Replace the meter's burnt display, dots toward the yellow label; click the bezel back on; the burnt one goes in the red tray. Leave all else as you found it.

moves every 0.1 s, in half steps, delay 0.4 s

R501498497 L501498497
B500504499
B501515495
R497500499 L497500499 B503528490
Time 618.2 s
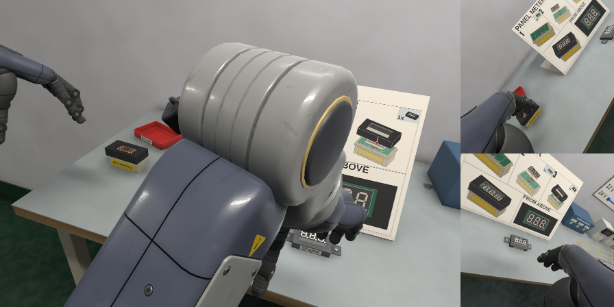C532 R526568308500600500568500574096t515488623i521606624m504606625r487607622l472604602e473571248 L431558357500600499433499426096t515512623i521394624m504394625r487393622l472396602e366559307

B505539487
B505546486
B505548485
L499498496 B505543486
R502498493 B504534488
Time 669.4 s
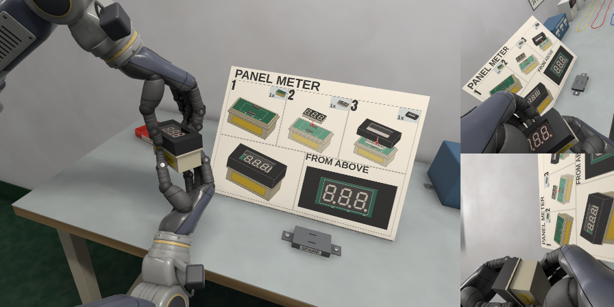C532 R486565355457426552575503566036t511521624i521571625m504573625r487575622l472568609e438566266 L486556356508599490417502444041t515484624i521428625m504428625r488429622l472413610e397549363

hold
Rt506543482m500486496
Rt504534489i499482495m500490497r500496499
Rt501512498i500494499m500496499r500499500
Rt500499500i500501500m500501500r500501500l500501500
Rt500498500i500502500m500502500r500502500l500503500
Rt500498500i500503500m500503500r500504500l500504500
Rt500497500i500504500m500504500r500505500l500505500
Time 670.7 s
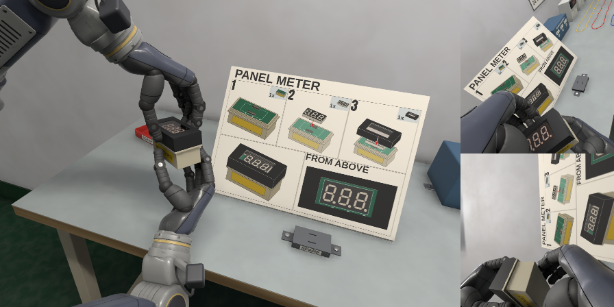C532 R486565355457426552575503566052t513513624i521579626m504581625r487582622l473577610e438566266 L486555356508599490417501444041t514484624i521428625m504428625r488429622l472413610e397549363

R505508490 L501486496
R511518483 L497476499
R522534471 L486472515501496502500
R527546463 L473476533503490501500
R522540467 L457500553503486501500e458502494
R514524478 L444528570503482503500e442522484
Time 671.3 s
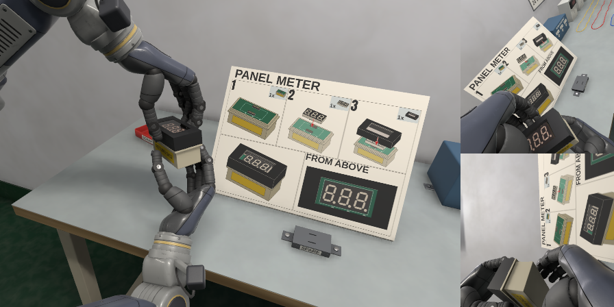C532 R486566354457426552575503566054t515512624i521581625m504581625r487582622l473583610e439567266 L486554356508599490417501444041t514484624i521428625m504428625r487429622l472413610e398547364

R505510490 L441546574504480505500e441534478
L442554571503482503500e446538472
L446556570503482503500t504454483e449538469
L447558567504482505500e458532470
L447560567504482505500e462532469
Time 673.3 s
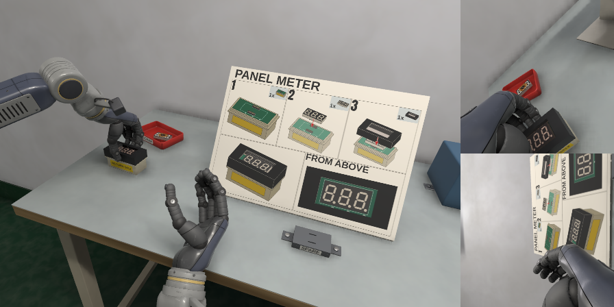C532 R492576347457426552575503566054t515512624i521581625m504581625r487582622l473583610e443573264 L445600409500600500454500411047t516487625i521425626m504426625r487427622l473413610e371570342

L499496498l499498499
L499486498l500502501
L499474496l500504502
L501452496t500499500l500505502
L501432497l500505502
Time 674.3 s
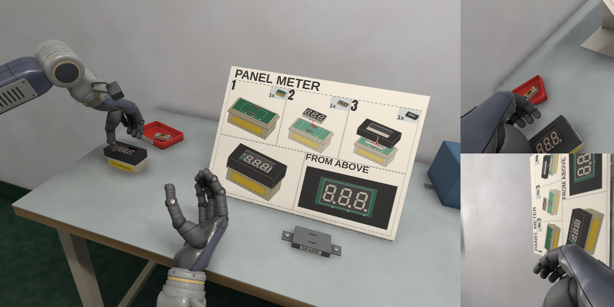C532 R492576347457426552575503566054t515512624i521581625m504581625r487582622l473583610e443573264 L445586410500600500454500411060t515491624i521416626m504416625r487415622l472411609e370564348

hold
hold
hold
hold
hold
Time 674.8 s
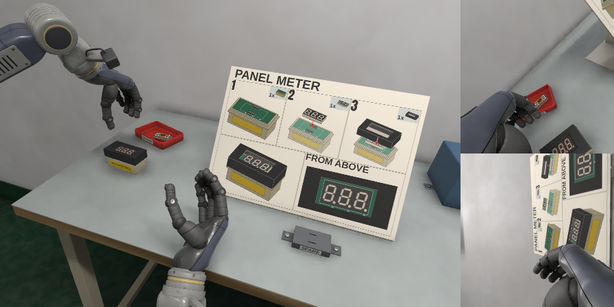C532 R492576347457426552575503566054t515512624i521581625m504581625r487582622l473583610e443572264 L445577409500600500454500411060t515491624i521416626m504416625r487415622l472411609e371559351

hold
hold
hold
hold
hold
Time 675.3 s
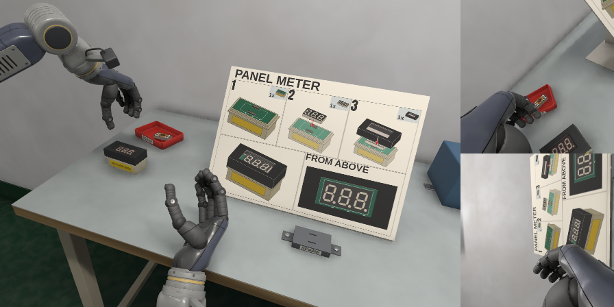C532 R492576347457426552575503566054t515512624i521581625m504581625r487582622l473583610e443572264 L445577409500600500454500411060t515491624i521416626m504416625r487415622l472411609e371559351

hold
hold
hold
hold
hold
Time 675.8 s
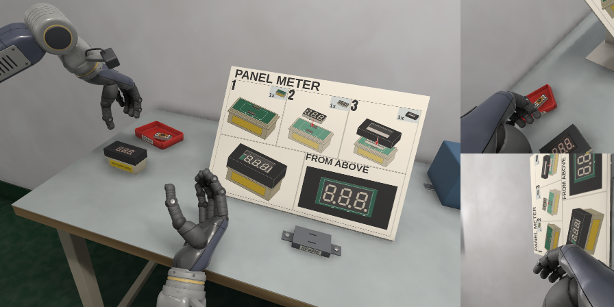C532 R492576347457426552575503566054t515512624i521581625m504581625r487582622l473583610e443572264 L445577409500600500454500411060t515491624i521416626m504416625r487415622l472411609e371559351

done
